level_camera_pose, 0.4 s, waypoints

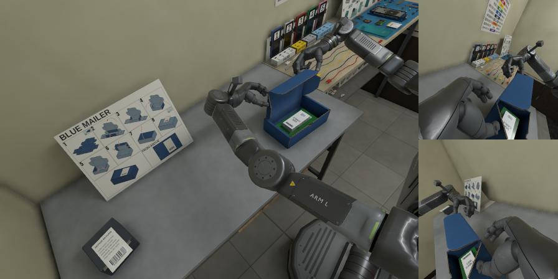R 314 594 800, -28 53 -80, -95 -4 30, 45, tips 15 17 125, 24 77 126, 6 77 125, -10 40 66, -22 39 60. L 128 595 675, 85 53 -3, -6 4 -100, 45, tips 14 -16 124, 24 -77 125, 6 -77 125, -10 -40 66, -21 -39 60. Base. Camera 1575, -11 76 64, 99 14 0
R578648450472553420405496530045t500500500i500500500m500500500r500500500l500500500 L532649419585553497494504400045t500500500i500500500m500500500r500500500l500500500 B500500500

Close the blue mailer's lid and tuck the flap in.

R579650440467560427406484529045t500500499l500501499 L541650415580560504493516402045l499500499
